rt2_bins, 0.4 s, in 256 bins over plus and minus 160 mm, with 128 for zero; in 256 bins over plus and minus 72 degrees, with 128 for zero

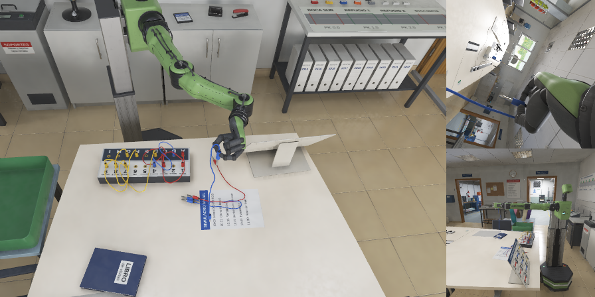R 97 -909 596, -95 -30 -10, 29 -95 15, 0, tips 17 36 106, 19 58 108, 6 45 63, -10 43 56. Base. Camera -149 -1458 1358, 28 57 -77, 94 -34 8

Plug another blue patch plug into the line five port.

0 128 128 128 128 128 128 255 129 128 129 128 128 128 128 128 128 128 128 128 38 126 132
